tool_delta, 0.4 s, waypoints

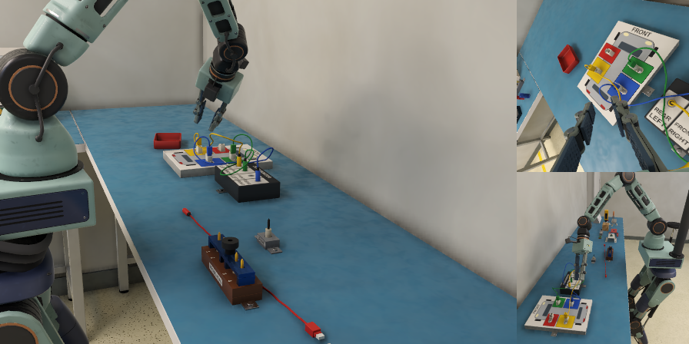R -129 320 1464, -26 76 59, 88 43 -17, 32. Base. Camera 479, 1 30 95, 100 -2 0

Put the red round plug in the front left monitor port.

R438523449505501568500 B500500500
